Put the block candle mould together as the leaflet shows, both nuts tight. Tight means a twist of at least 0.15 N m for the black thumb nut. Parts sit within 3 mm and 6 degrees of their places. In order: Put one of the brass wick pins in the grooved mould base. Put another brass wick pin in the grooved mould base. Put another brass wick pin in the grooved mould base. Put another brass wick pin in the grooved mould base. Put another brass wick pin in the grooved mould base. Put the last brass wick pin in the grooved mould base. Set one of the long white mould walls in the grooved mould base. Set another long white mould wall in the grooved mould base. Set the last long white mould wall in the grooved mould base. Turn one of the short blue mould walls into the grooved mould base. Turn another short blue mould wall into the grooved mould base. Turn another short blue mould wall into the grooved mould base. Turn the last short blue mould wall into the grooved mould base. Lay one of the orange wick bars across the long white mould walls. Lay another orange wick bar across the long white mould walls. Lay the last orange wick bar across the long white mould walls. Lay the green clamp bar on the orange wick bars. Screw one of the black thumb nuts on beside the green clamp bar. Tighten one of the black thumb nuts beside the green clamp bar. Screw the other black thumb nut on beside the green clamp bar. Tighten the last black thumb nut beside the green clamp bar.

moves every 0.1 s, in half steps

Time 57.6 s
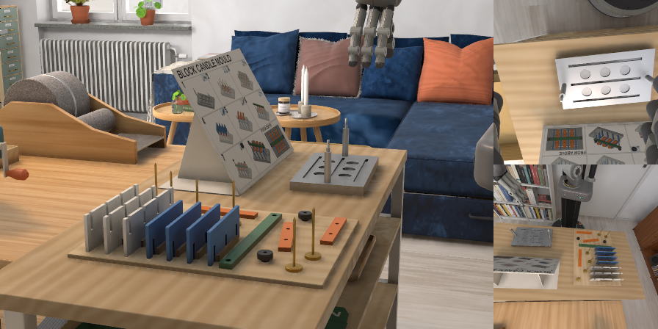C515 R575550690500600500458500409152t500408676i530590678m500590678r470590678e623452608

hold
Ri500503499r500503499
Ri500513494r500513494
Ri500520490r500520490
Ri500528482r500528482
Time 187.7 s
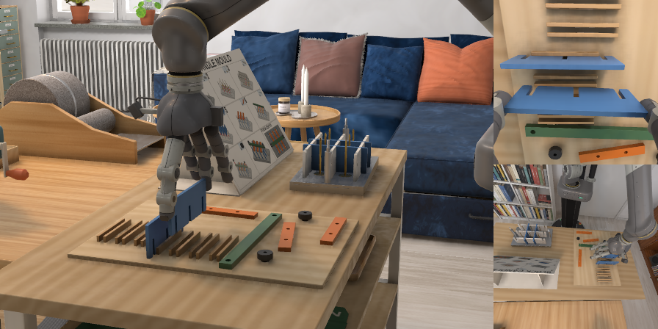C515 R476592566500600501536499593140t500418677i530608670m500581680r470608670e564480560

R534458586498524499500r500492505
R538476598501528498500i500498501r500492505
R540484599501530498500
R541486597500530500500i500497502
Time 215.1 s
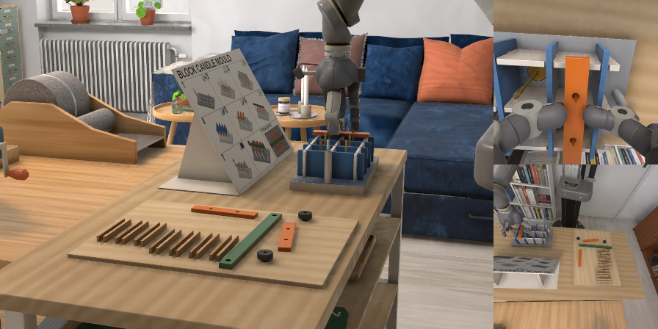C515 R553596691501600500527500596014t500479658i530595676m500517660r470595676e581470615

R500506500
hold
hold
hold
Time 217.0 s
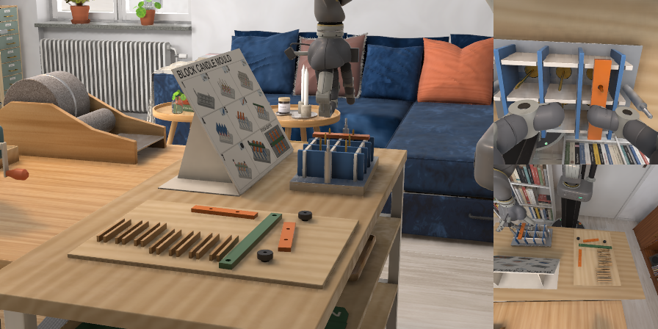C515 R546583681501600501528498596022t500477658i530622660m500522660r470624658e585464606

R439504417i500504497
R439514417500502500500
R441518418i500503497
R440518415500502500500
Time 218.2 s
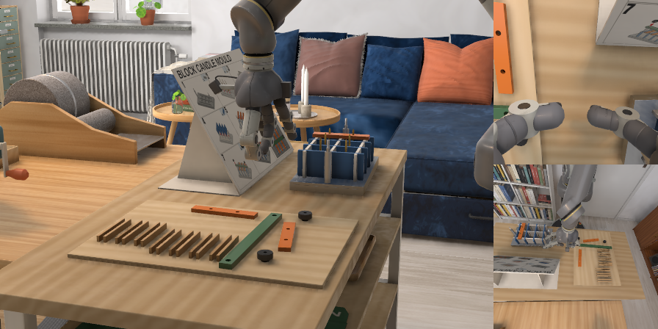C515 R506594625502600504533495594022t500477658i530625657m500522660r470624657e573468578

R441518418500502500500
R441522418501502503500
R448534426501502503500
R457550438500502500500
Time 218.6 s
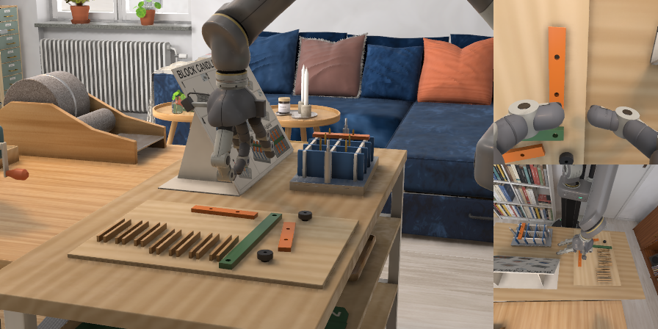C515 R494601607502600505535494593022t500477658i530625657m500522660r470624657e567475569

R474552465
R490544485
R498524499
hold
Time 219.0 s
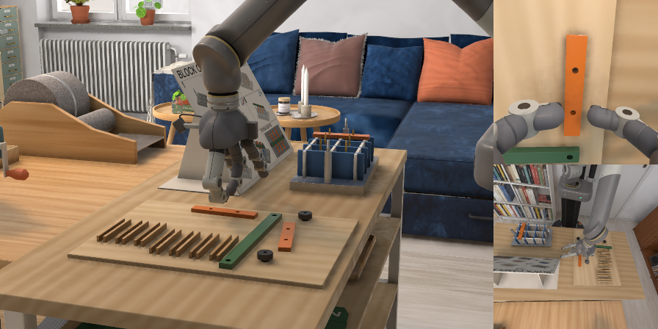C515 R491609604503600505535494593022t500477658i530625657m500522660r470624657e562481567

hold
hold
hold
R502512501
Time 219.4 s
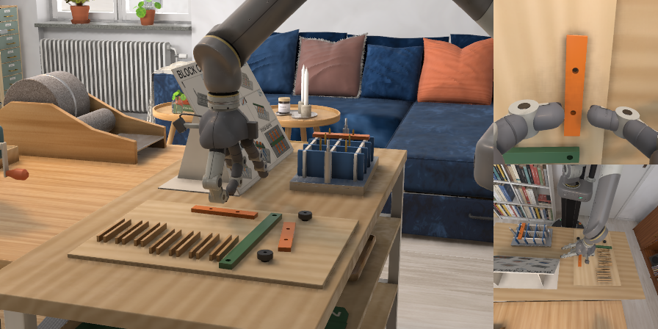C515 R491608604502600505535495593022t500477658i530625657m500522660r470624657e562481567

R502524501
R500530500
R500528500
R500520500
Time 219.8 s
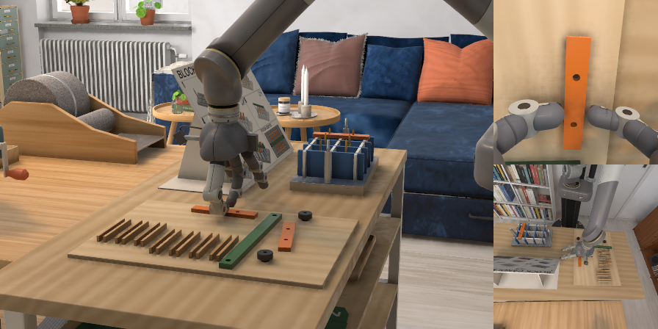C515 R491615604502600505535495593022t500477658i530625657m500522660r470624657e559483568

R502512501
hold
hold
hold
R500500500t500505500m500495500
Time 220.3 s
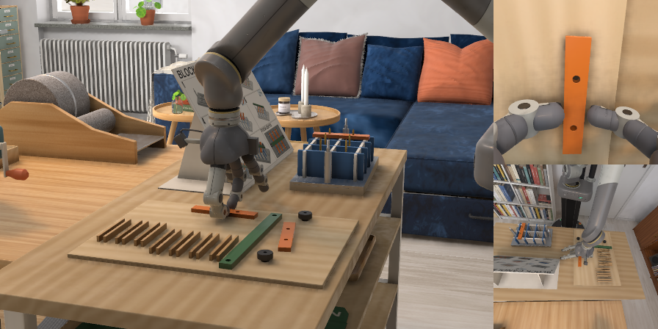C515 R491616604502600505535495593021t500477658i530625657m500521660r470624657e559484568

hold
Rm500495500
Rt500499500m500499500
Rt500501499i500498502m500496498r500498502
Rt500502498i500493506m500495497r500494505
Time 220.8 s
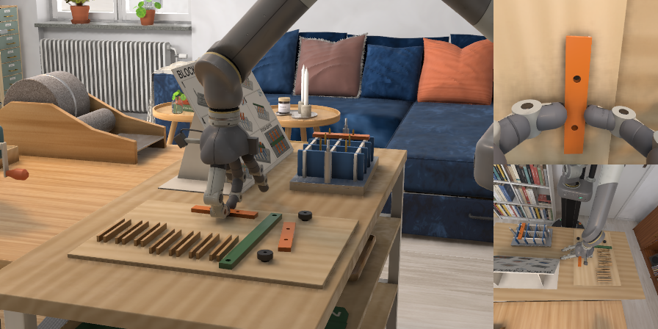C515 R491616604502600505535495593015t500479658i530624657m500518660r470624658e559484568

R500498500t500503498i500493506m500494497r500493506
R500496500i500492506m500495498r500492506
R500484500i500493506r500492506
R500466500t500504498i500492506m500494497r500492506
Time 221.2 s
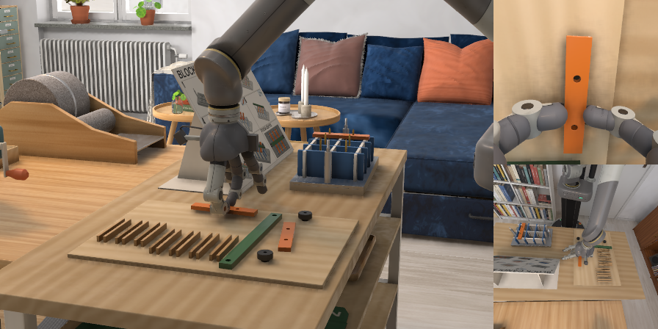C515 R491613604502600505535495593015t500480658i530615665m500517660r470614665e559483568

R508444507i500492505m500493497r500492505
R519424520t500505498i500496503m500492497r500492505
R534418538500498500500i500495503m500491496r500492505
R549428556t500506497i500493504r500492505
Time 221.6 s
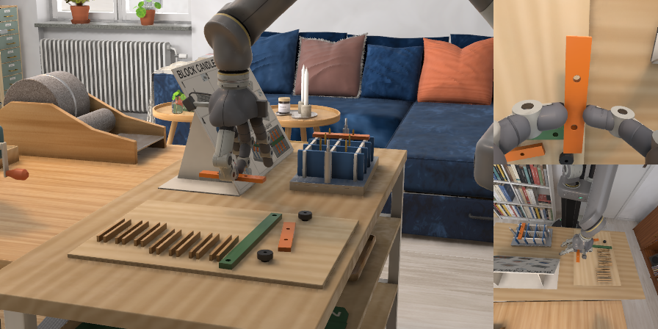C515 R497597610501600505534495594014t500480658i530608670m500517660r470605671e568474569

R560446569498498499500i500495503r500492505
R565460576497496501500i500495503r500494503
R567470580i500495503
R570476579498498499500
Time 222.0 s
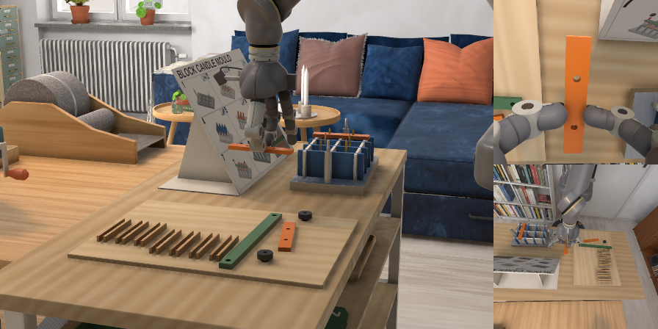C515 R511589627500600504532497595014t500480658i530601674m500517660r470598675e578465578

R570480579498496499500r500497501
R571480582
R571478582498498499500
R569478581498498499500
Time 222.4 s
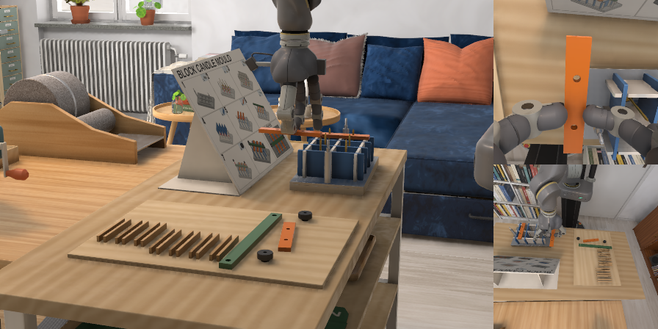C515 R527584645500600502530498595014t500480658i530600675m500517660r470595676e585460586

R570480579500496500500
R570480579500496500500
R569482581
R569486581498498499500
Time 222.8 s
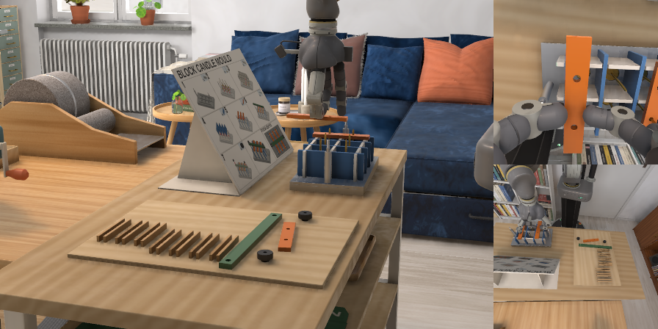C515 R543580663499600501528499596014t500480658i530600675m500517660r470595676e591458593

R565504576498496499500
R556530567
R540546546
R519548523
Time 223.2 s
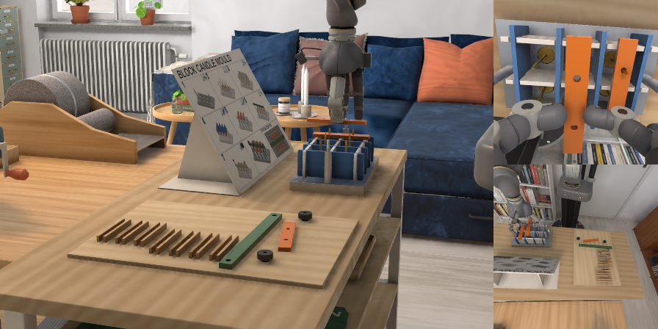C515 R553587676500600500526500596014t500480658i530600675m500517660r470595676e590460602

R506536506
R502518501
R500502500
hold
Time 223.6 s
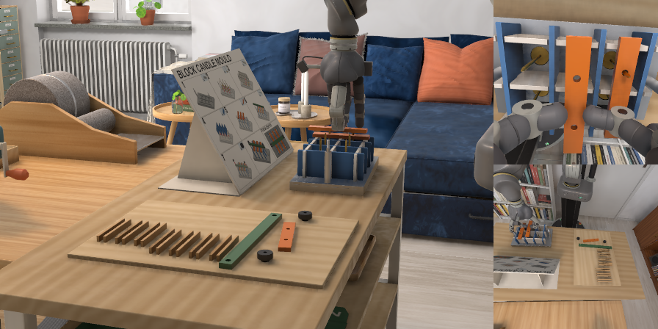C515 R554590676500600501527499596014t500480658i530600675m500517660r470595676e588462604

hold
R500500500500498500500
hold
R498504499501500498500
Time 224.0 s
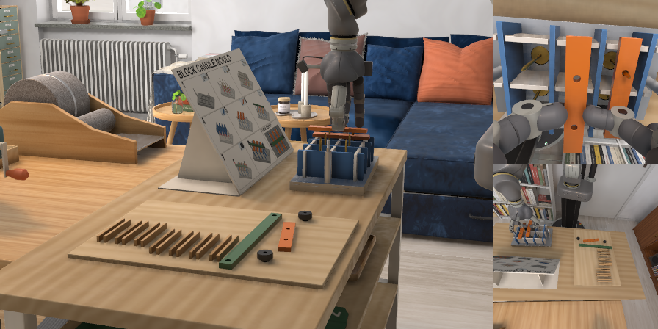C515 R554590676500600501526499597014t500480658i530600675m500517660r470595676e588462604

R498506499502500497500
R498510499
R500512500
R502516501
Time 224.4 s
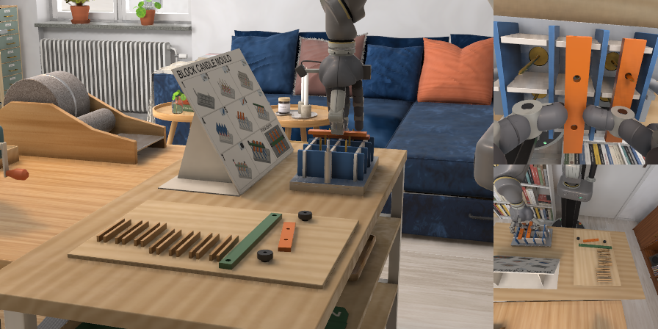C515 R554593676501600502526498597014t500480658i530600675m500517660r470595676e586463604

R500520500
R500520500
R500516500
R501510498
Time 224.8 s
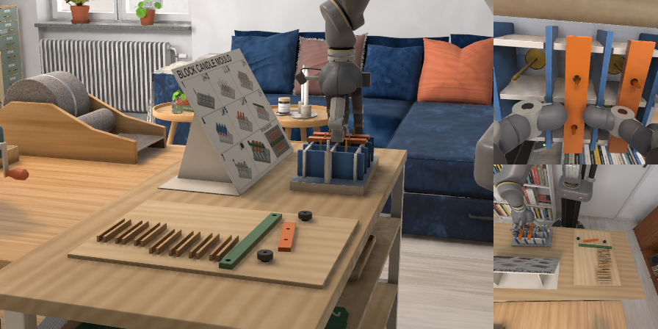C515 R554597676501600502526498597014t500480658i530600675m500517660r470595676e584464606

R501506498
hold
hold
Rt500503498m500495498
Rt500500499m500499500
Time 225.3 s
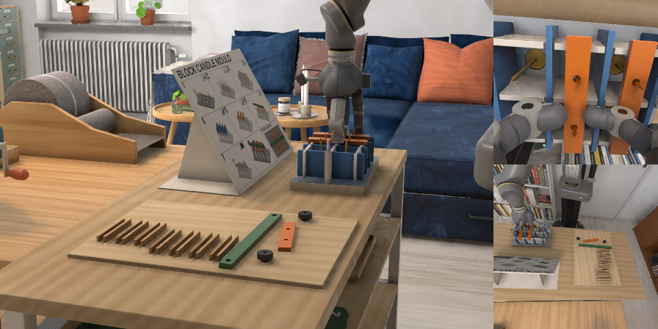C515 R554597676501600502526498597014t500479658i530600675m500517660r470595676e584465606

Rt500498500m500502500
Rt500497500m500503500
Rt500496500m500504500
Rt500497500
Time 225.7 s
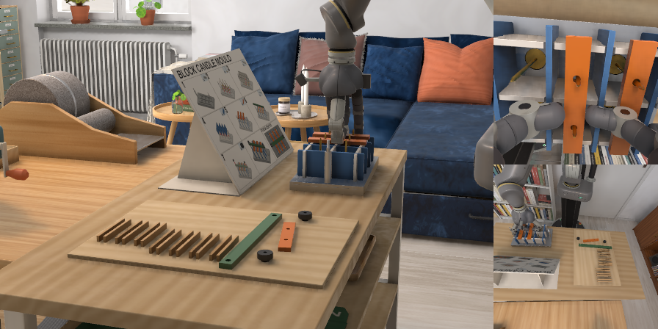C515 R554597676501600502526498597020t500477658i530600675m500520660r470595676e584465606

hold
hold
R500488500
R499464497500498500500
R495448481500490500500i500507496r500508496
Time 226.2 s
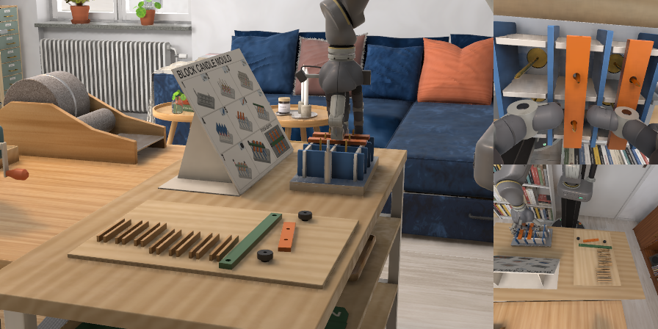C515 R554595676501600502525498597022t500476658i530600675m500521660r470595676e586463604

R485444454500480500500i500514491r500519490
R478456434500470500500t500501500i500519487r500520488
R473478422503466499500t500501500i500517488r500516489
R472496417503464499500i500512491r500510492
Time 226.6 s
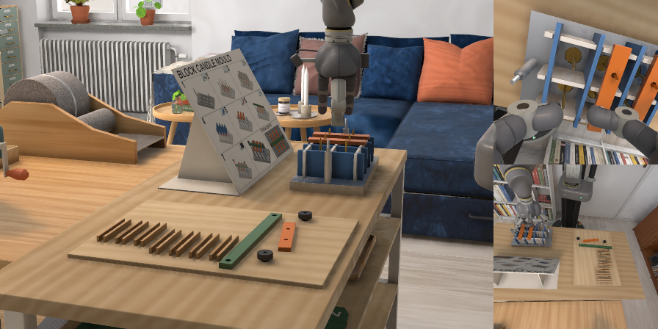C515 R550585665500600503508497600022t500476658i530614665m500521660r470613667e595456596

R472504417500462500500i500507494r500509492
R473508418500462500500r500507494
R475510419500464500500
R474510416502464501500i500504497
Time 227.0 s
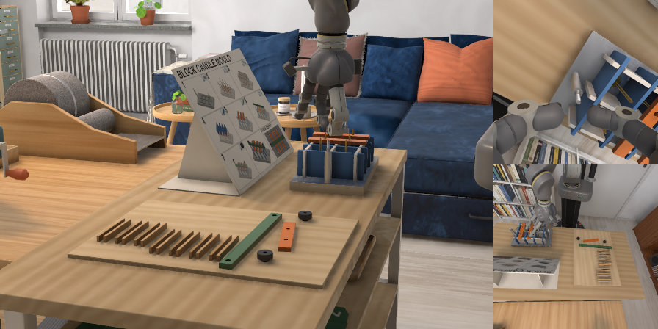C515 R543586644499600504476496597021t500476658i530621660m500521660r470624657e600454590

R473508415502462501500
R472508417500462500500i500503497
R473510418500464500500
R473510418502464501500
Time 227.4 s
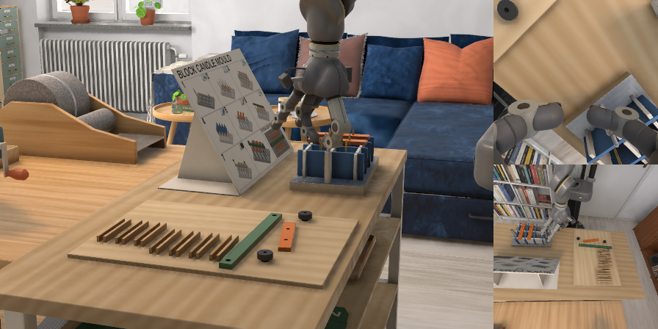C515 R537588625498600505449494586021t500476658i530625657m500521660r470624657e602452585

R473508418501462503500
R473508418499462502500e499500478
R473508418499464502500
R473510418501464503500
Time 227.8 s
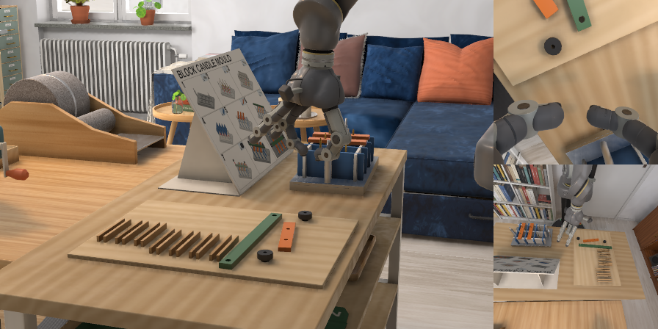C515 R531590607495600505426493567021t500476658i530625657m500521660r470624657e602452580

R475510419501464503500
R473508418499462502500
R472508417499462502500
R473512418499464502500
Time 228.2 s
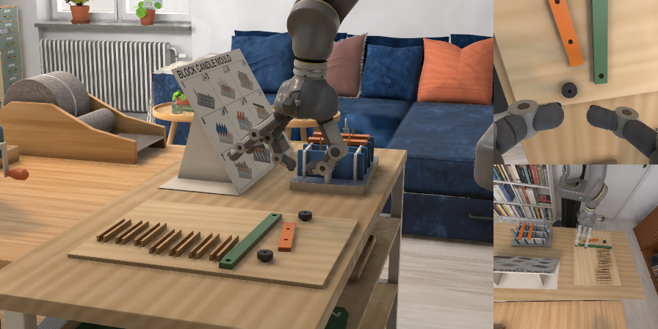C515 R525592588492600504410491543021t500476658i530625657m500521660r470624657e599453577

R473518418499464502500
R473532422501464503500
R478554430501468503500
R484562447499476502500
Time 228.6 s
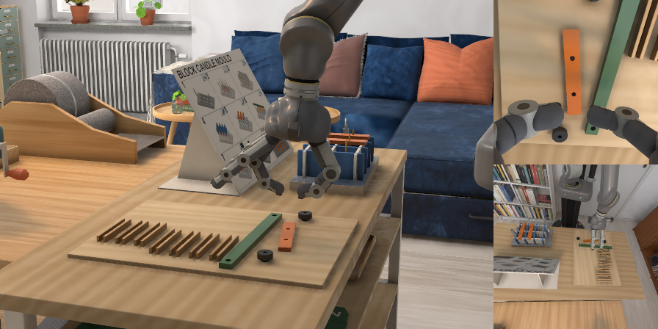C515 R519600571490599503402490517021t500476658i530625657m500521660r470624657e591457572

R492556474497488501500
R499538495
R502516501499500502500
hold
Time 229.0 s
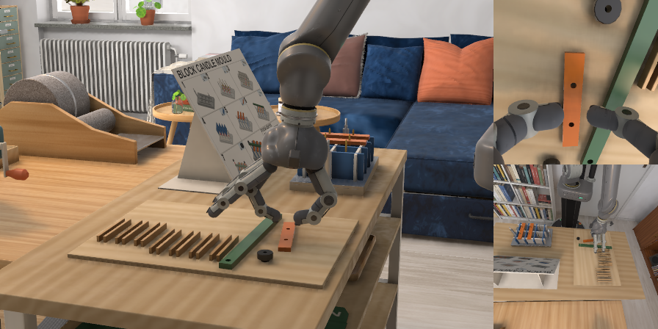C515 R518609567490600501401490512021t500476658i530625657m500521660r470624657e585461570

hold
R499500502
hold
R500502500
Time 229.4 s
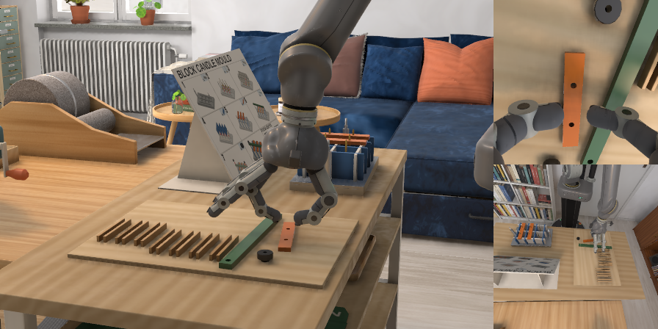C515 R518609567490599501401490512021t500476658i530625657m500521660r470624657e585461570

R499512502
R499522502
R499528502
R502528501
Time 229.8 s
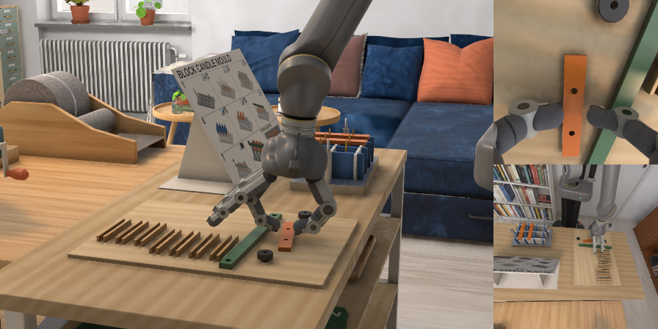C515 R518614568490599501401490512021t500476658i530625657m500521660r470624657e581463570

R502520501
R500512500
hold
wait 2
Rt500505500m500495500
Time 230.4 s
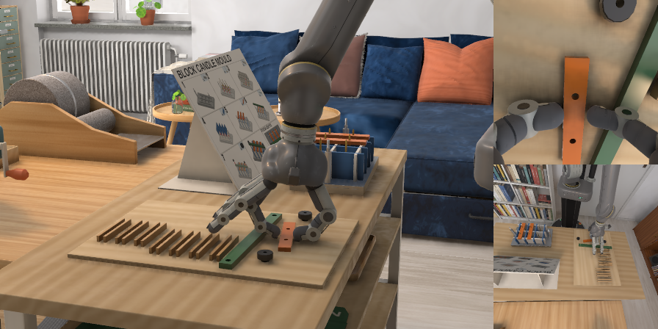C515 R518616568490599501401490512021t500476658i530625657m500521660r470624657e579465570

hold
Rm500495500
Rt500499500m500499500
Rt500501499i500498502m500496498r500499501
Rt500502498i500493506m500495497r500495504
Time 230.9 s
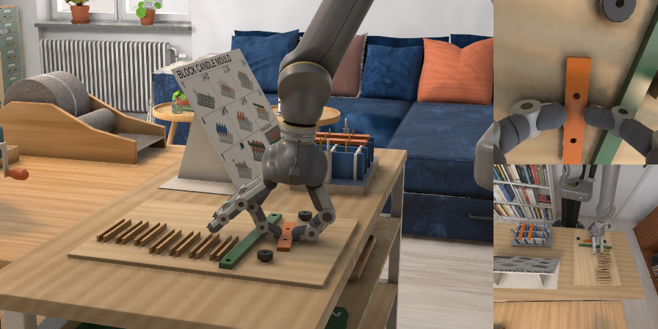C515 R518616568490599501401489512015t500479658i530625657m500518660r470624657e579465570

R502498501m500495498r500494505
R502496501t500503499i500492506m500495498r500493506
R500484500i500492506m500494498r500493505
R500466500t500504498i500492506m500493497r500492506
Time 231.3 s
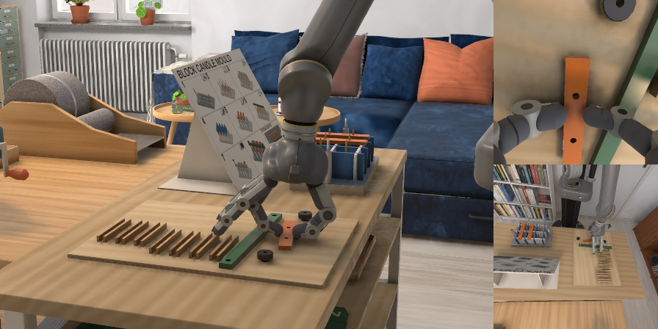C515 R518614568490599501401490512015t500479658i530616664m500517660r470617663e581464570

R505448512500494500500t500505498i500492505m500492496r500492505
R512434535498486499500t500506498i500492505m500491496r500492505
R519436559499476497500t500506497i500492505r500492505
R527454578500468496500i500492505m500491495r500492505
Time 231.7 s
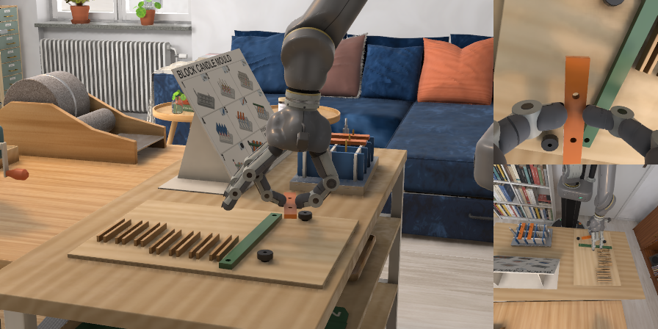C515 R520603573489599500401489504014t500479658i530607670m500517660r470608669e591457576

R529470586500464496500i500492504r500492504
R529478590501462498500r500492504
R532480590502462497500i500496502r500493504
R530480589502462497500i500496502r500495503
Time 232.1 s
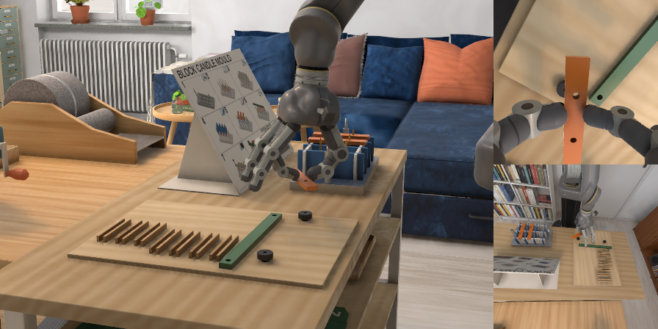C515 R527596594492600498404492473014t500479658i530598675m500517660r470598674e599454586

R530480589502464497500
R532480590502462497500
R530478589502462497500
R530480589502462497500
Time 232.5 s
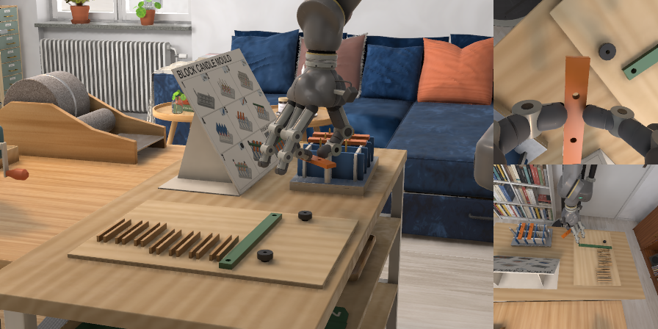C515 R534591614495600497416494446014t500479658i530595676m500517660r470595676e604452592

R530480589502462497500
R530480589504462498500
R530480589504462498500
R533480588504464498500e504502516
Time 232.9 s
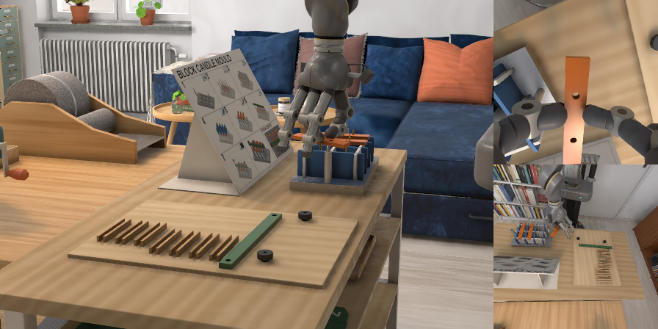C515 R541586634497600497435496424014t500479658i530595676m500517660r470595676e607452598

R530480589504464498500
R531482587504462498500
R529492586504464498500
R527508578503468499500
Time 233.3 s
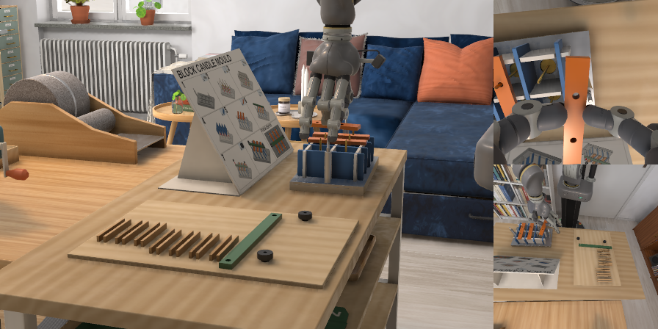C515 R548583653499600499459498409014t500479658i530595676m500517660r470595676e607453603

R518526557503476499500
R509540528503486499500
R504536509
hold
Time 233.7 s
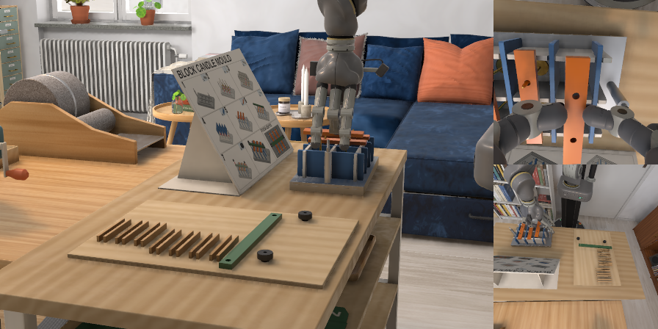C515 R551590662500600499471499404014t500479658i530595676m500517660r470595676e604456609

R500502500
hold
hold
R500502500496500502500
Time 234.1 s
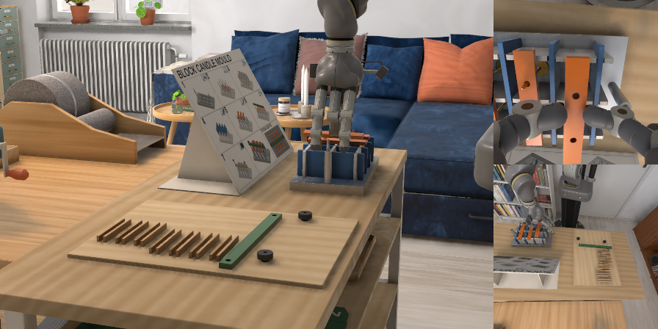C515 R551590662500600500471500404014t500479658i530595676m500517660r470595676e604456609

R500506500495500504500
R502510501
R500512500
R498516499
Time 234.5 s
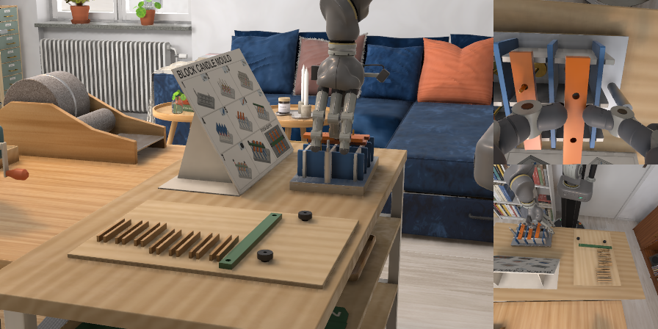C515 R551592662498600498471497404014t500479658i530595676m500517660r470595676e603457611

R500520500
R500520500
R500516500
R500510500
